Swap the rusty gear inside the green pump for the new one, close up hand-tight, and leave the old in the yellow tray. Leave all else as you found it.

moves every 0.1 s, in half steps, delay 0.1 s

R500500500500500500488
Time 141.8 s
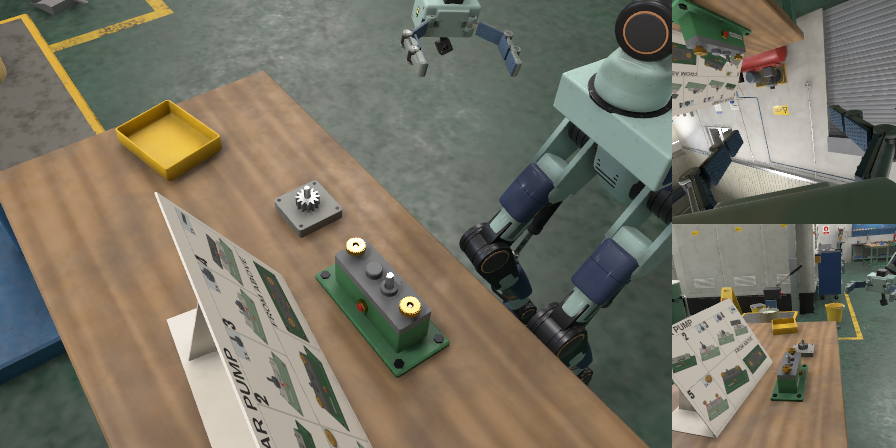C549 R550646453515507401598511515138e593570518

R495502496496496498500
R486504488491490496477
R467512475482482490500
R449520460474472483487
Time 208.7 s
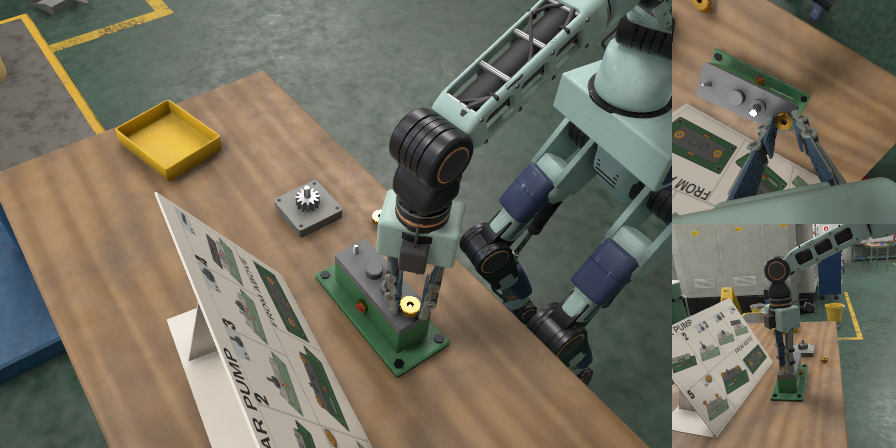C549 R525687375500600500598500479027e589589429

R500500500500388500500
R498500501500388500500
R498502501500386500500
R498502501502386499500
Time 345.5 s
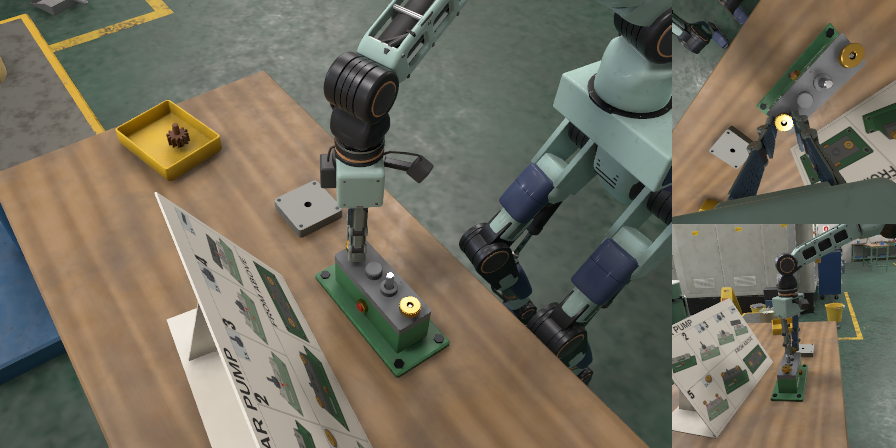C549 R507686402500600500490500401027e566588463

R502498499498610501500
R502498499498614501500
R502498499498616501500
R502498499499616503500
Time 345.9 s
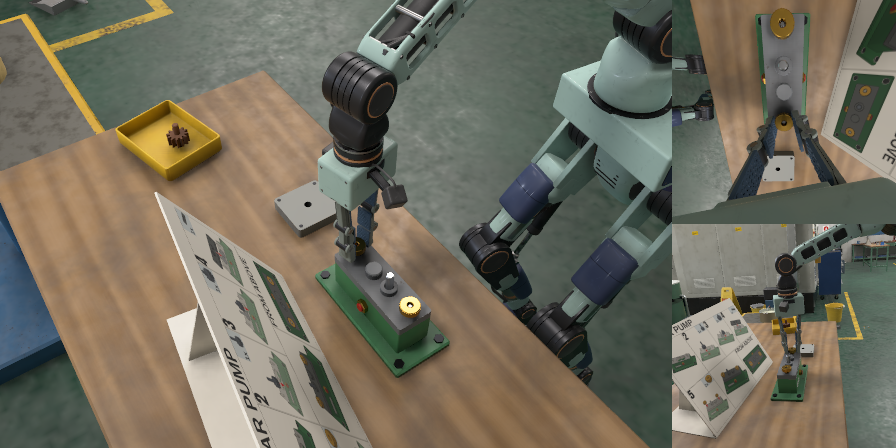C549 R507686402500600500418501442027e569587458

R502498499499614503500
R502498499499614503500
R502496499499616503500
R502496499499614503500
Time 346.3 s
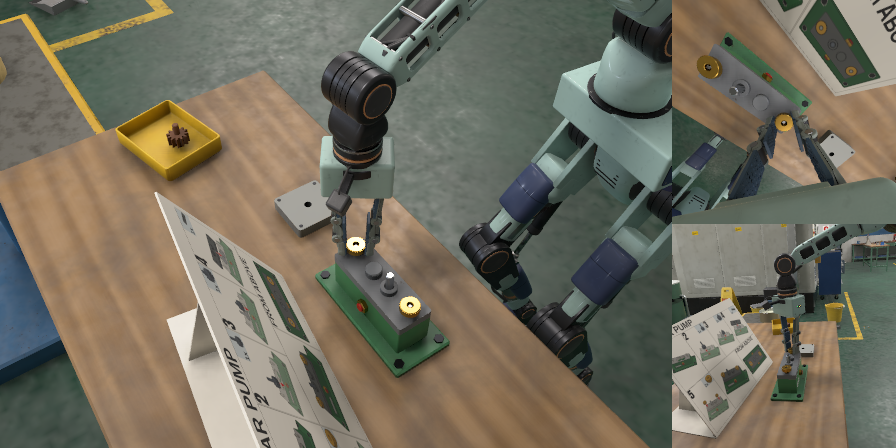C549 R506687402501600500403500526027e572586453

R502496499499614503500
R502496499499616503500
R503496498499616503500
R503496498499616503500
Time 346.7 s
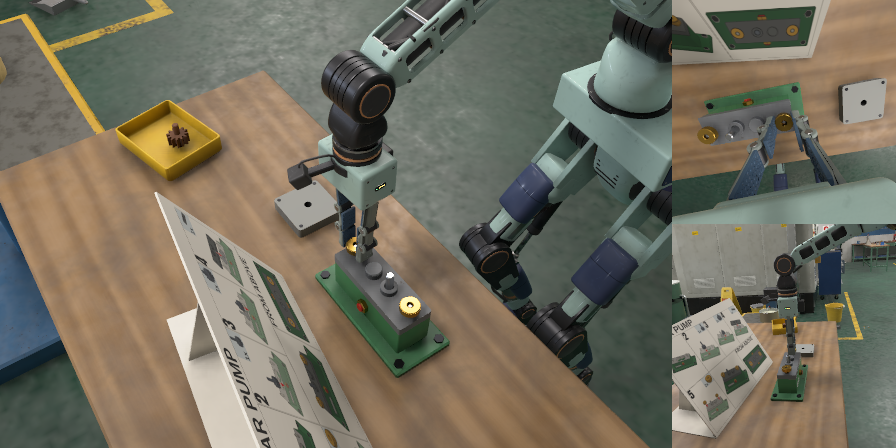C549 R506687402500600500458500591027e576585449

R502496496498614501500
R502496496500616500500
R502496496498614501500
R502496496498616501500
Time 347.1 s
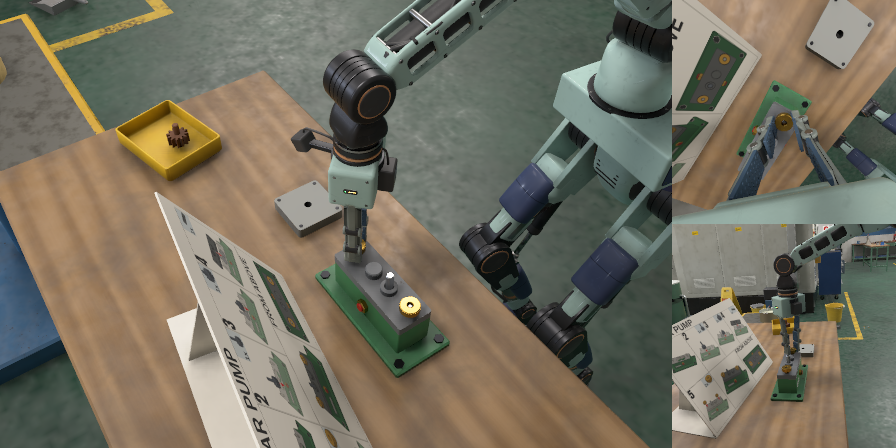C549 R506687402500600500542500591027e579585444

R502496496498614501500
R502494496498614501500
R504494495498614501500
R503494494498616501500
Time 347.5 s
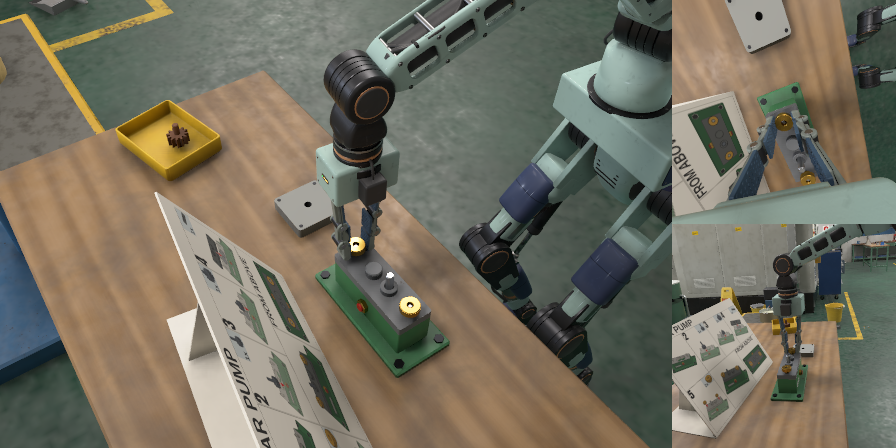C549 R506687403500600501596500527027e582586438

R503494494498616501500
R503494494498608501500
R503494494498566501500
R503494494498522501500
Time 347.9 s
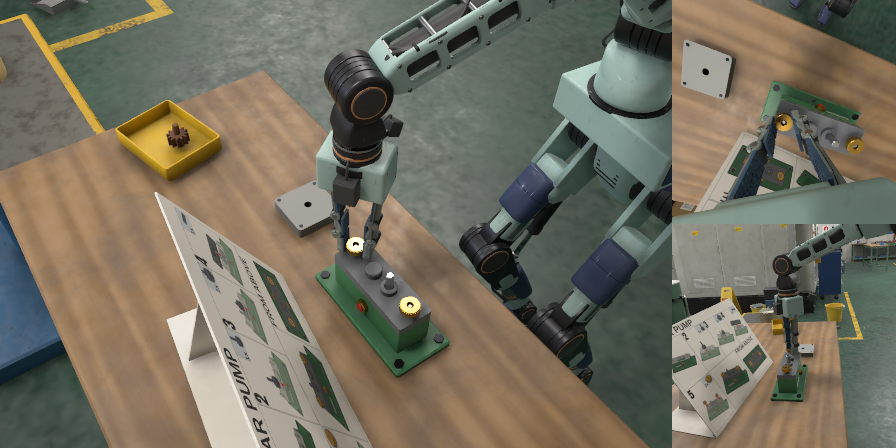C549 R506687403500600501590500456027e584588434

R501494495498504501500
hold
R502500499500500500500
hold
hold
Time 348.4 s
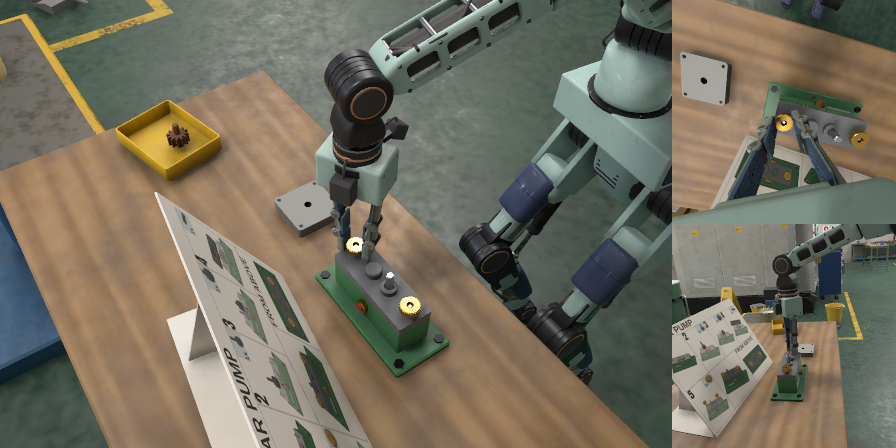C549 R506687403500600501589500454027e584588434

hold
R500500500
hold
hold
hold
R500500500500500500511
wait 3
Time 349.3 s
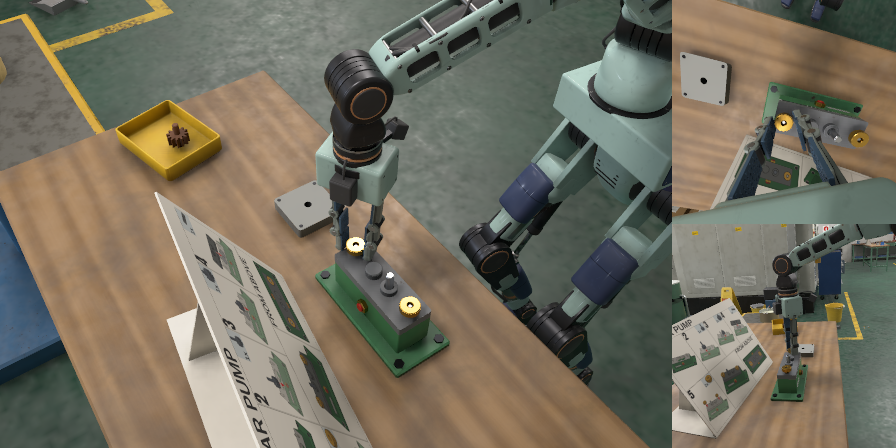C549 R506687403500600501589500454038e584588434

hold
R502498499498468501500
R502496496498422501500
R501494497500394500500
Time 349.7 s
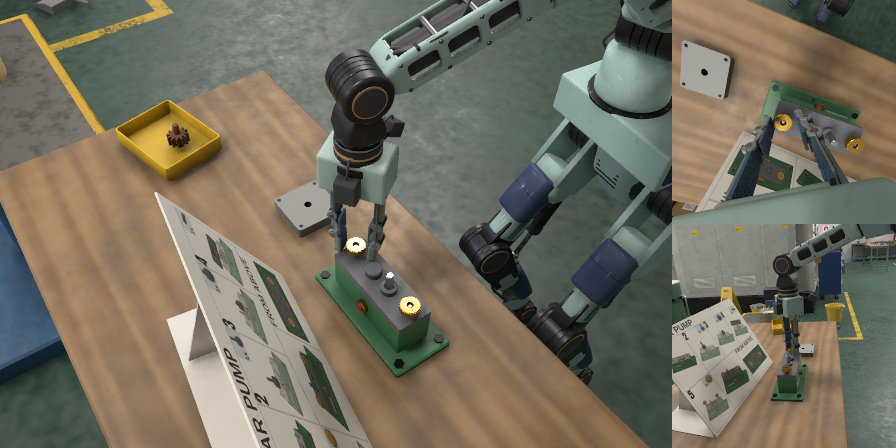C549 R507687402500600500598500481038e584587436

R501498497501388502500
R500500500501386502500
R500500500500386500500
R498500501500386500500
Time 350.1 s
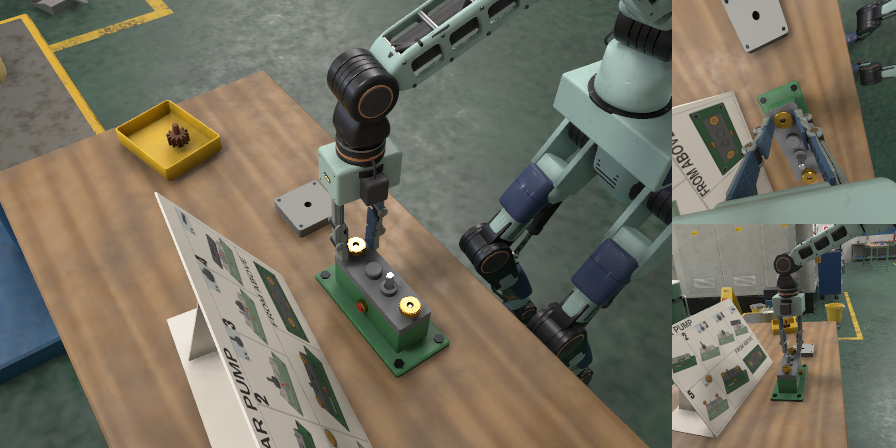C549 R507686402499600500578500563038e581585441

R498500501502386499500
R501500502502386499500
R500502500500388500500
R500500500500388500500
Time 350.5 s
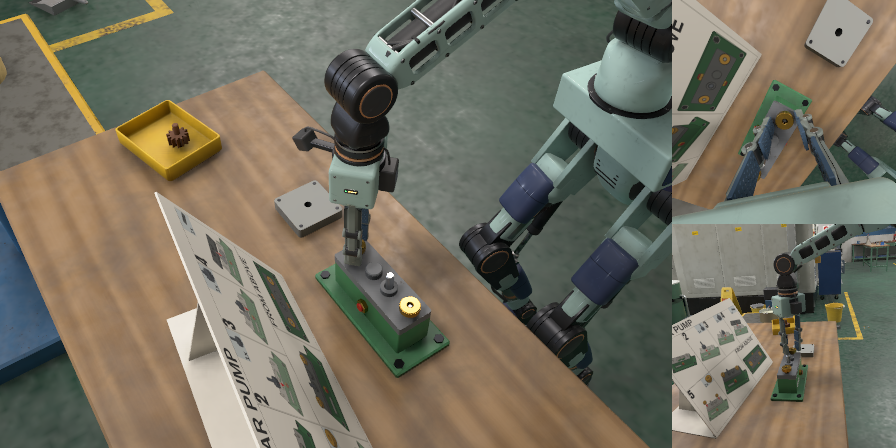C549 R507686402500600500502500600038e578585446

R501500502502386499500
R501500502502386499500
R500500500500386500500
R500500500500386500500
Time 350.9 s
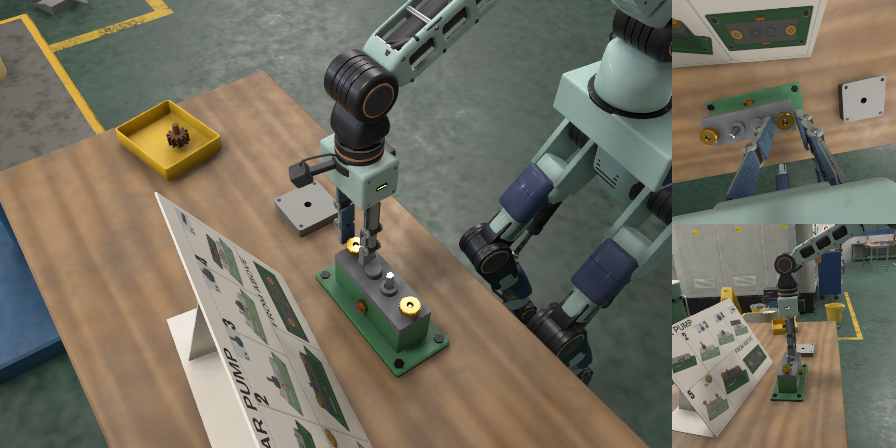C549 R507686402500600500425500566038e574585451

R500502500502386499500
R500502500502386499500
R500500500502386499500
R501500502502384499500
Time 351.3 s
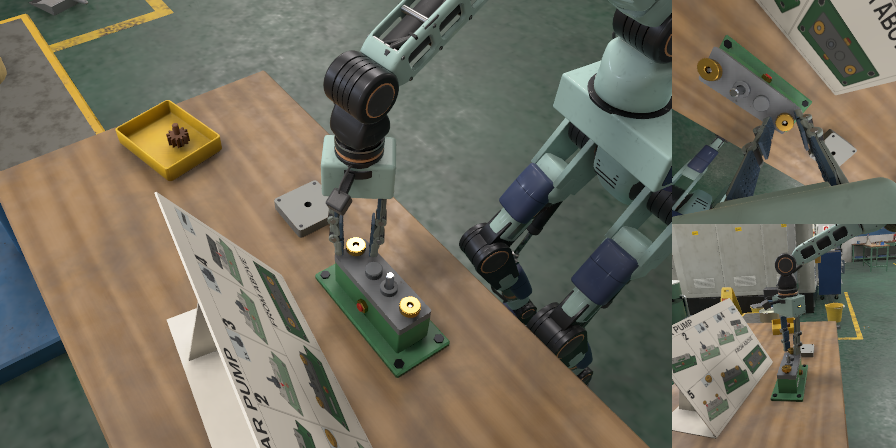C549 R507686402500600500401500484038e571586456

R500502500500386500500
R500502500500386500500
R500500500502386499500
R500500500502386499500
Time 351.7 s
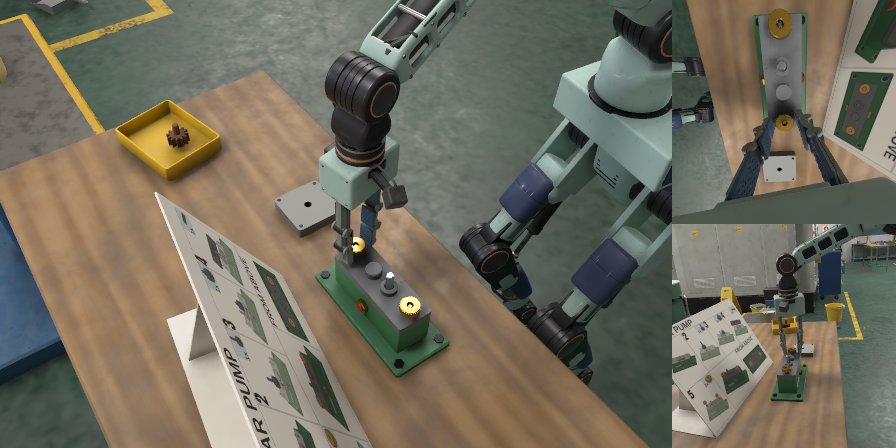C549 R507686402499600500448500414038e568587460

R500502500501386497462
R498502501502418499500
R498500501500464500500
hold
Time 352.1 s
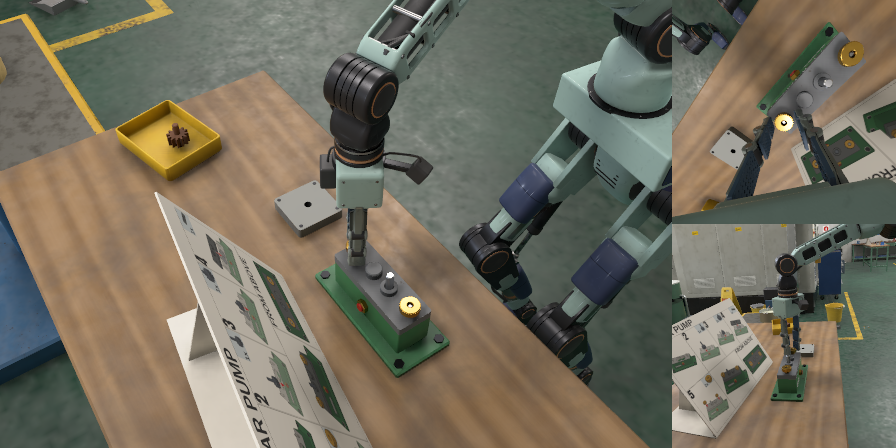C549 R507686402500600500506500400038e565589463

hold
hold
hold
hold
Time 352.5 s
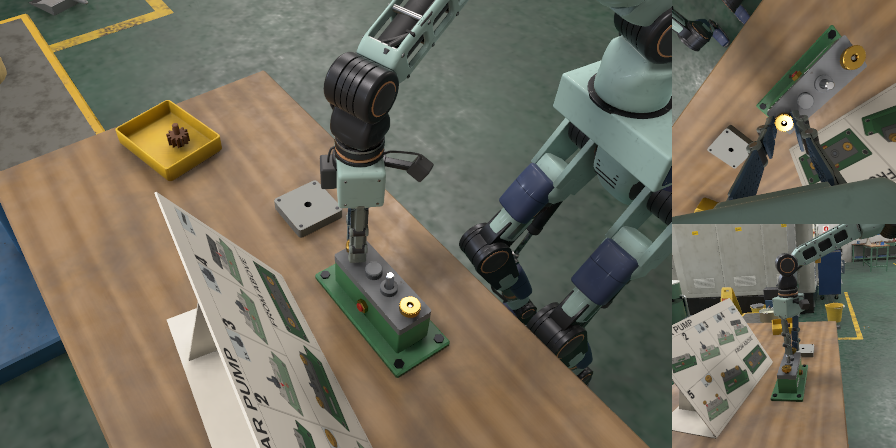C549 R507686402500600500506500400028e565589464

hold
hold
hold
hold
R500500500500546500500
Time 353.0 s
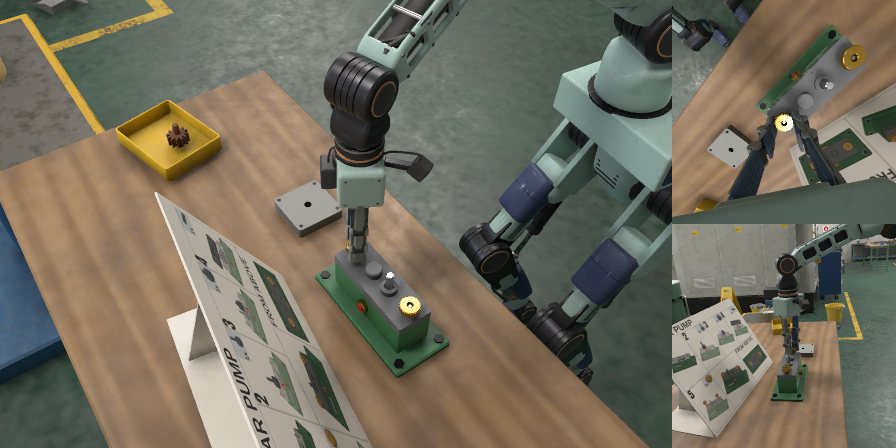C549 R507686402500600500506500400027e565589464

R500500500498592501500
R500500500498608501500
R500500500498610501500
R500498500498610501500
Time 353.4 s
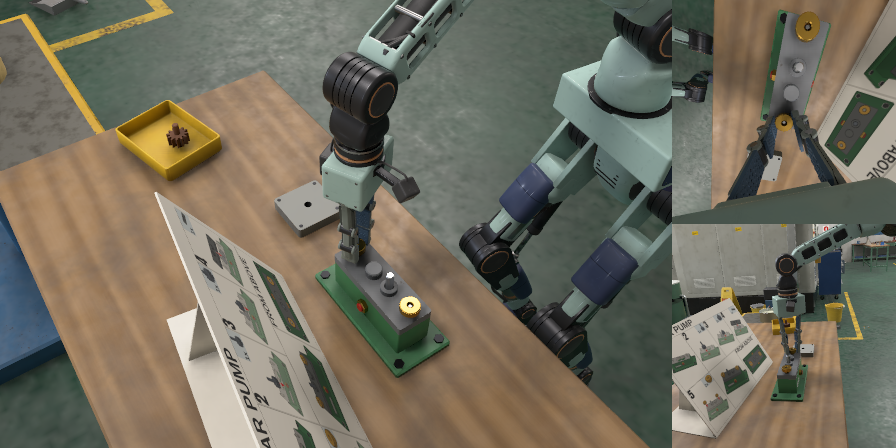C549 R507687402500600500435500424027e568587459

R502498499499610503500
R502498499499608503500
R502498499499608503500
R502498499498608501500
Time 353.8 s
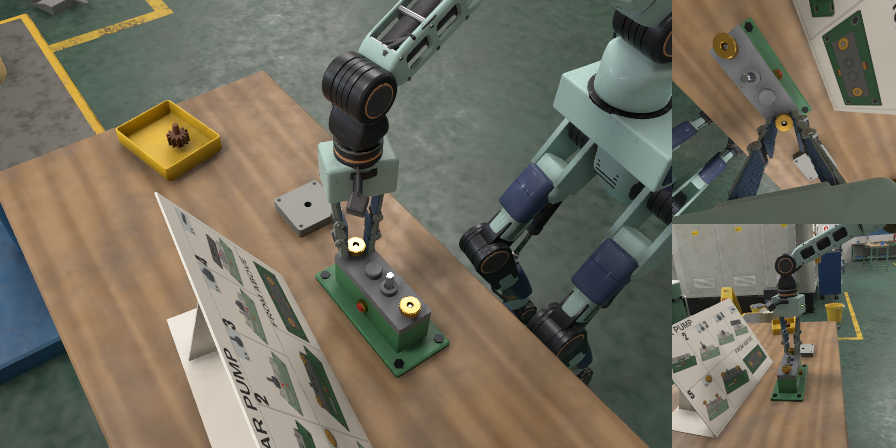C549 R507687402500600500400500497027e571586455

R502498499498608501500
R502498499499608503500
R502496499501610502500
R503496498500610500500
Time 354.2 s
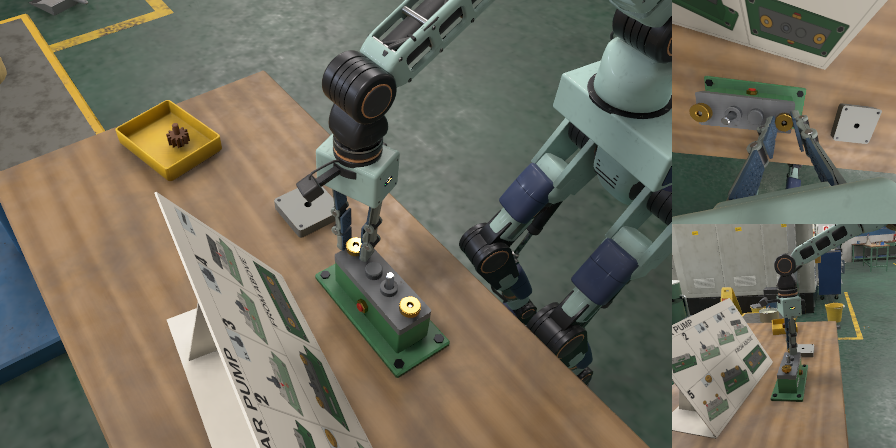C549 R506687402500600500431500572027e574585450

R503496498498610501500
R503496498498610501500
R503496498500608500500
R502496496500608500500
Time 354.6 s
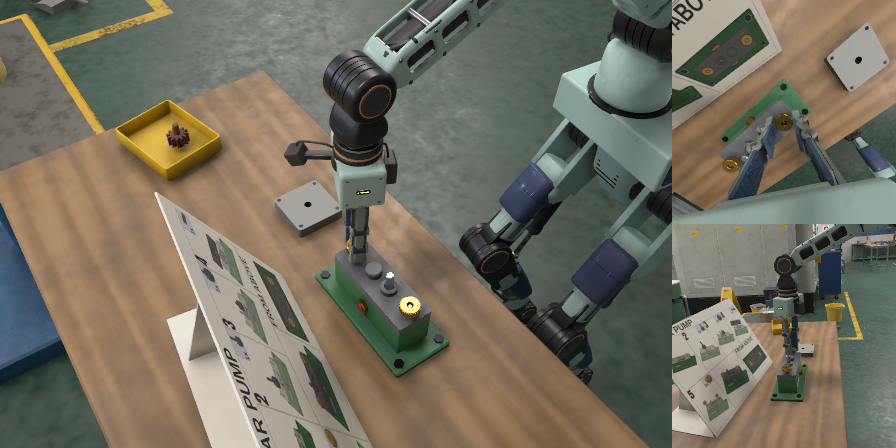C549 R506687402500600500507500600027e578585446

R502496496500610500500
R504496495498608501500
R504496495498606501500
R504496495498594501500
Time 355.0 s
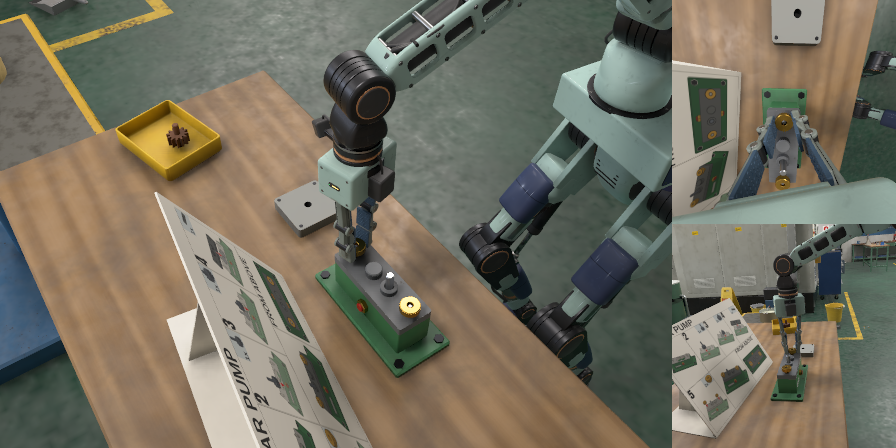C549 R506687403500600501578500562027e581586441

R503496494498578501500
R503494494498560501500
R503494494498548501500
R503494494498534501500
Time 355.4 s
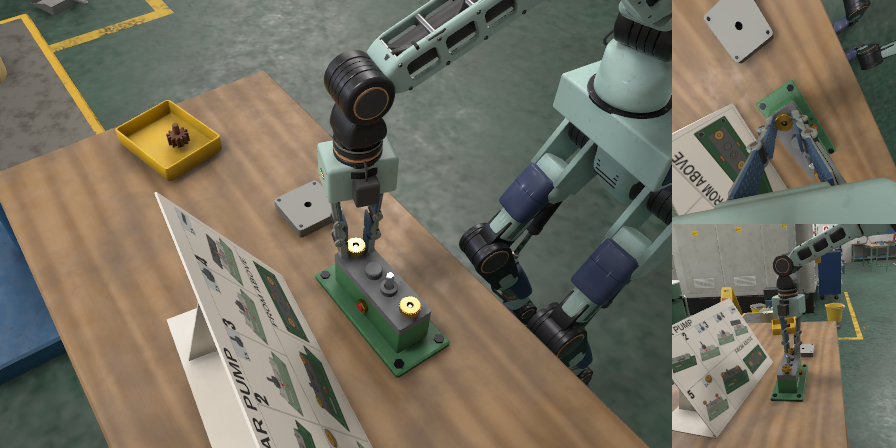C549 R506687403500600501598500518027e582587438

R503494494498524501500
hold
hold
R501494495497502499500
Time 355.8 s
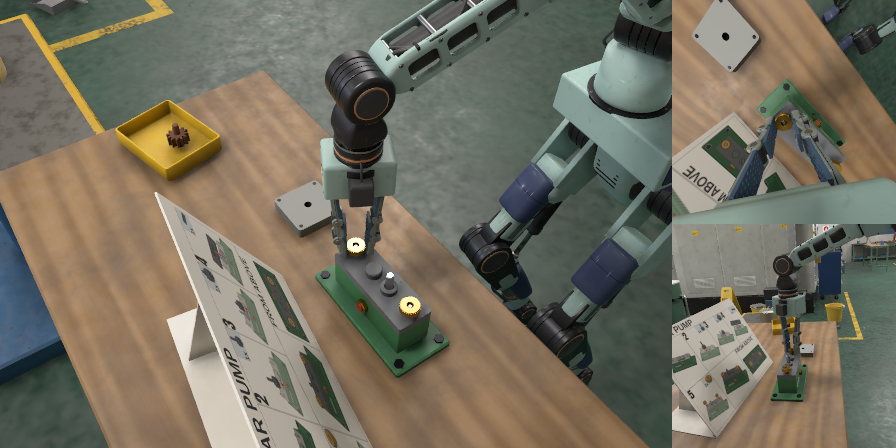C549 R506687403500600501600500508027e583587437

hold
hold
R503494494498514501500
R503494494498526501500
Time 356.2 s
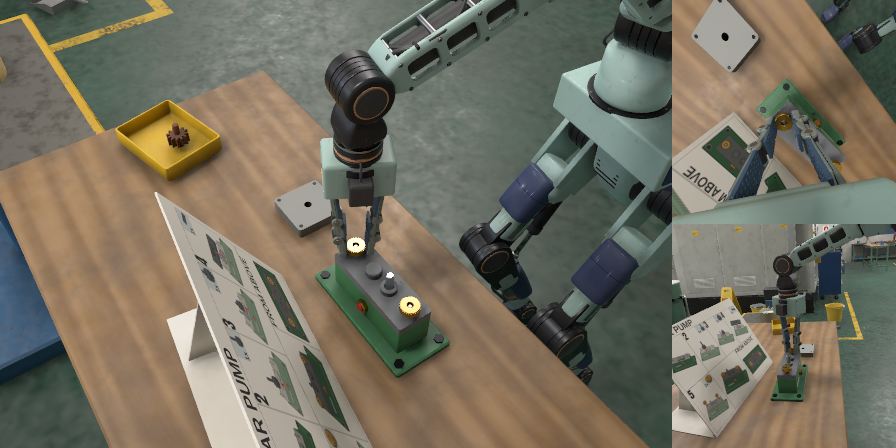C549 R506687403500600500600500504027e583587437

R501494495498520501500
hold
hold
R500500500500500500500
hold
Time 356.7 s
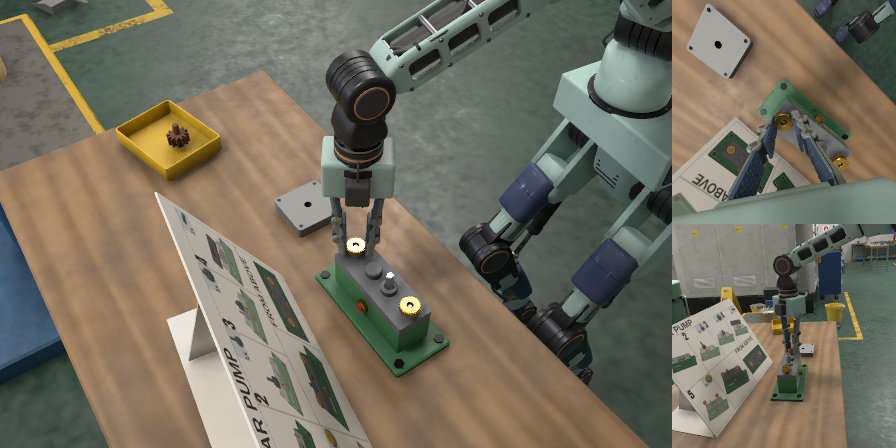C549 R506687403500600500600500496027e583587437

hold
hold
R502500499500500500512
hold
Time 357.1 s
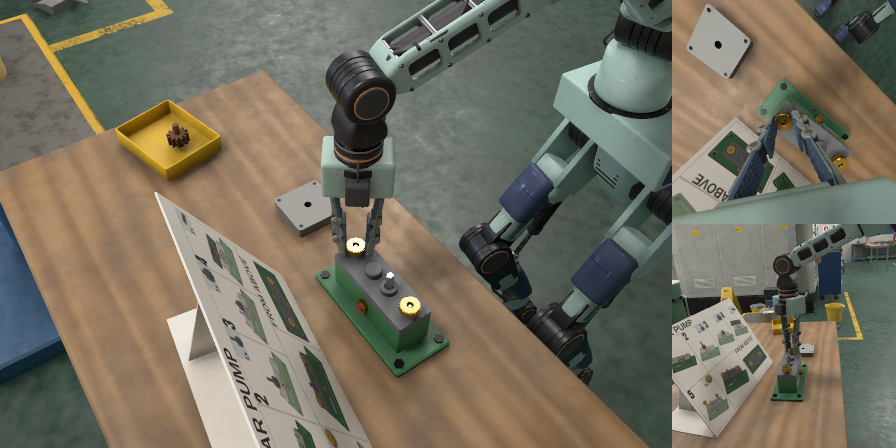C549 R506687402500600500600500496031e583587437

hold
hold
R498498501
R500486500497504502500
R501468497492508507504
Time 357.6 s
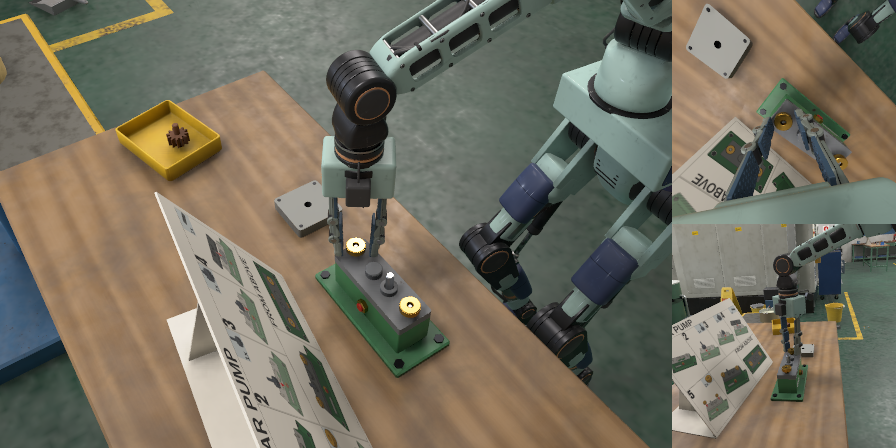C549 R506687402499600500600501496040e584586437

R505446497488510514500
R510430501483514519519
R527426507481516523500
R550432515479516524530
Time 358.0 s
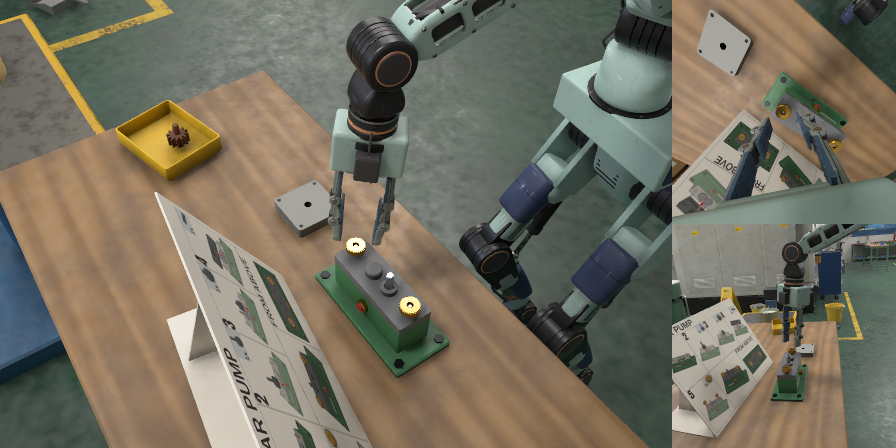C549 R508674402487599490598512486055e596572445

R568436518476518523500
R576438523475520524525
R571448523475516521500
R564456518478514518515
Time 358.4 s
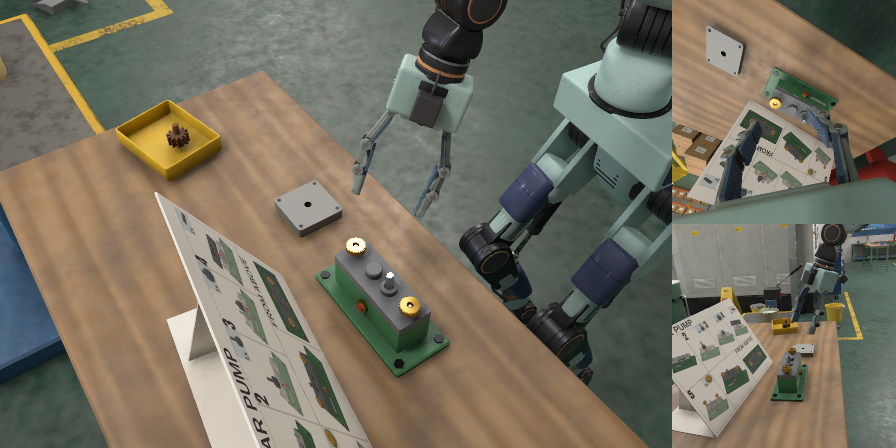C549 R523659406466591475592526469091e619557467

R548468514484510512500
R530478508490506506500
R515488503
R505496501
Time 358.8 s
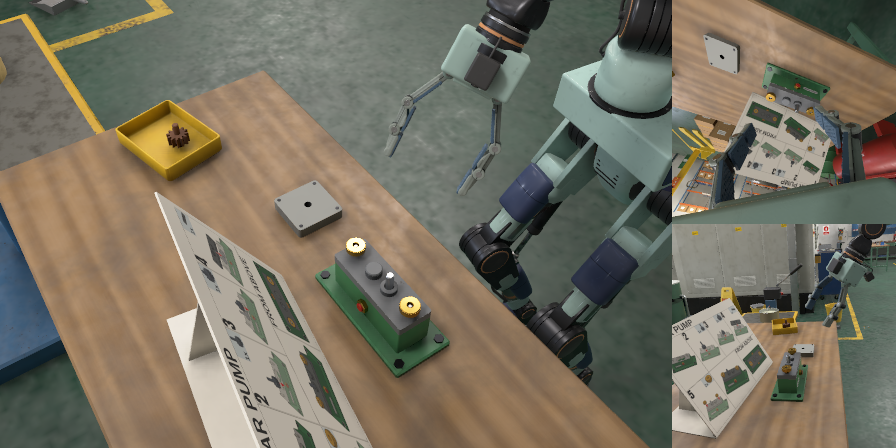C549 R532652409456584467587530460100e626554481

R500500500500500500500
hold
hold
hold
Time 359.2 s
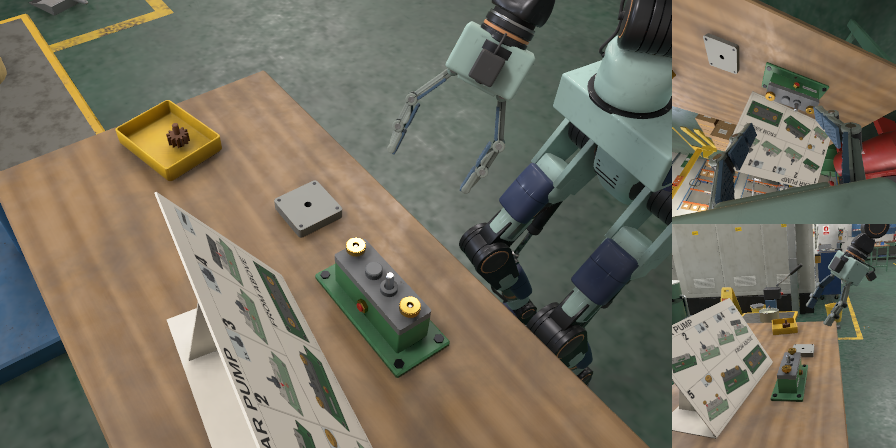C549 R532652409456584467587530460100e626554481

hold
hold
hold
hold
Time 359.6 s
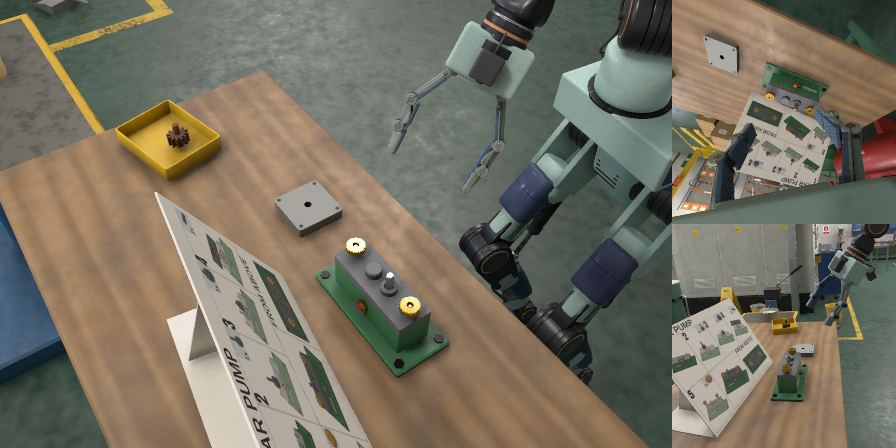C549 R532652409456584467587530460100e626554481

hold
hold
hold
hold
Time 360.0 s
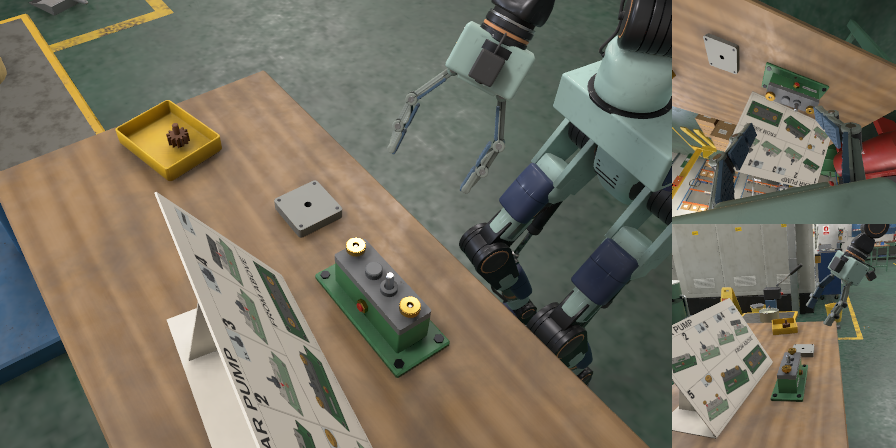C549 R532652409456584467587530460100e626554481

done
